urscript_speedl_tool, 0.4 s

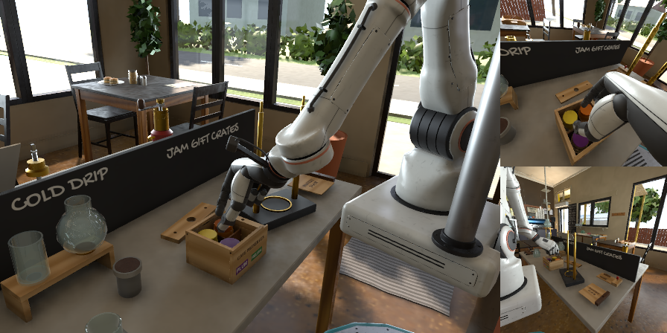R -47 426 734, -43 90 -3, -15 -4 99, 24, tips 21 35 176, 22 98 178, 9 63 92, -14 59 82, -32 58 74. Base. Camera 1322, 1 38 92, 100 -4 0

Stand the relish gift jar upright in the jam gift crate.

speedl(in_tool([0.058, 0.085, -0.103, 0.02, -0.06, -0.03]), a=5)
rq_move(205)
set_thumb([0.001, -0.005, 0.000])
set_index([-0.001, 0.003, 0.000])
set_middle([0.000, 0.000, 0.010])
set_ring([-0.001, -0.004, 0.018])
set_little([0.001, -0.002, 0.012])
set_base([0.000, 0.000, 0.000])
